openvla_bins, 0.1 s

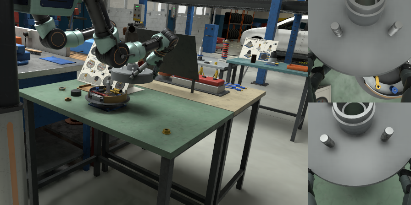R -50 -130 1382, -48 65 59, 67 -17 72, 126, tips 0 -83 142, 12 84 142, -12 70 148. L -172 -174 1488, 31 95 -9, -69 16 -71, 123, tips 0 74 146, 12 -77 145, -12 -56 148. Base. Camera 490, 8 -95 -31

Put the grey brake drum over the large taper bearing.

128 128 128 128 128 128 255 128 128 128 128 128 128 128 128 128 128 128 128 128 128 128 220 128 128 128 128 128 128 128 128 128 111 131 135
